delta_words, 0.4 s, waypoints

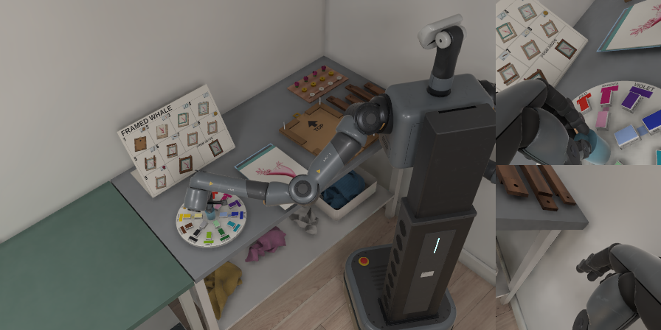R 626 1433 1423, -1 100 1, 28 -1 96, 96, tips 17 -13 122, 29 106 123, 6 107 125, -18 107 121. L -277 1380 1121, 1 100 6, 10 6 -99, 5, tips 17 -37 122, 25 -59 125, 6 -58 124, -14 -43 56. Base. Camera 2252, -7 72 69, 100 10 0

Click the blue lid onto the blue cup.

R right 0t500500500r500500500 L down 5 open 1t500501500i500499500m500499500r500500500 B500500500
